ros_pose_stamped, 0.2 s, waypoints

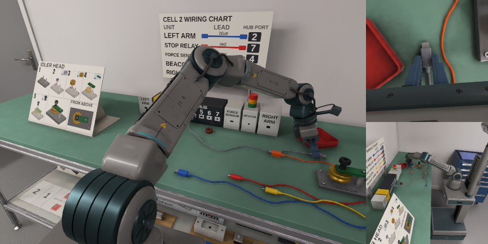R 604 -417 19, -3 -42 -91, -100 8 0, 16. Base. Camera -127 -187 468, 84 30 -46, 32 -95 -2
pose: {position: {x: 0.6037, y: -0.4165, z: 0.0190}, orientation: {x: 0.663, y: -0.717, z: 0.149, w: 0.157}}
gripper: {position: 0.0160}
base: {forward: 0.0000, left: 0.0000, turn_left: 0.000}

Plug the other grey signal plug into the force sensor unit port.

pose: {position: {x: 0.6033, y: -0.4160, z: 0.0275}, orientation: {x: 0.663, y: -0.717, z: 0.149, w: 0.157}}
gripper: {position: 0.0000}
base: {forward: 0.0001, left: 0.0000, turn_left: 0.000}
